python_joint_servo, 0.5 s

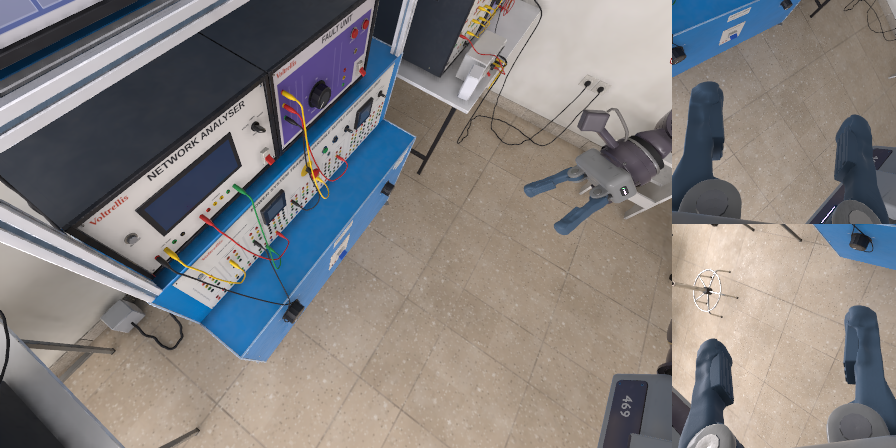R joints 151 70 74 111 71 -43 125, 356 -232 351, 37 61 -70, 54 -76 -37, 72. L joints 152 51 85 102 65 -48 131, 338 133 440, 34 -65 -68, -72 -64 25, 72. Torso joints 658. Base. Camera 518 150 726, 19 -39 -90, -82 -57 7
right.servo_j([2.641, 1.219, 1.296, 1.933, 1.235, -0.745, 2.190])
right.gripper.move(0.072)
left.servo_j([2.658, 0.895, 1.484, 1.789, 1.138, -0.833, 2.288])
left.gripper.move(0.072)
torso.move(0.658)
base.move(0.000, 0.000, 0.000)

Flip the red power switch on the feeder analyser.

right.servo_j([2.638, 1.216, 1.296, 1.931, 1.228, -0.743, 2.193])
left.servo_j([2.660, 0.893, 1.480, 1.781, 1.141, -0.835, 2.279])
base.move(0.019, 0.014, 0.042)
